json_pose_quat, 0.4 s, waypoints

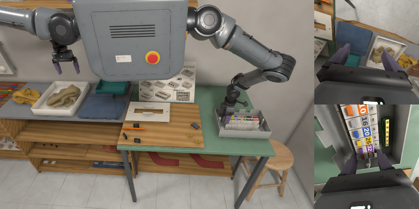R 197 -496 70, 0 0 -100, -99 11 0, 58. L 310 436 378, 0 0 -100, 0 100 0, 94. Base. Camera -668 -65 926, 77 0 -64, -2 -100 -3
{"right": {"position": [0.197, -0.496, 0.070], "rotation": [0.000, -0.667, 0.745, 0.002], "gripper": 0.058}, "left": {"position": [0.310, 0.436, 0.378], "rotation": [0.000, 0.000, -1.000, 0.000], "gripper": 0.094}, "base": [0.000, 0.000, 0.000]}

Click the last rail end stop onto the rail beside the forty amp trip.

{"right": {"position": [0.201, -0.439, 0.101], "rotation": [0.044, -0.754, 0.653, 0.057], "gripper": 0.062}}
